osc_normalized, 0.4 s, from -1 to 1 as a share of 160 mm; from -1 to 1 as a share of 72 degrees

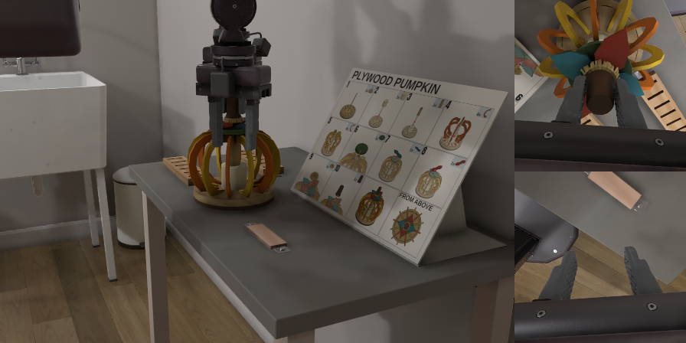R 336 -229 943, 0 0 -100, 63 -78 0, 50. L 436 6 955, 0 0 -100, -74 68 0, 29. Base. Camera -16 -1044 1146, 42 87 -28, 90 -44 0

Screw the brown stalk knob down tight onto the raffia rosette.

[0.000, 0.000, 0.000, 0.000, 0.000, 0.000, 0.10, 0.000, 0.000, 0.000, 0.001, 0.001, 0.000, 0.26, 0.000, 0.000, 0.000]
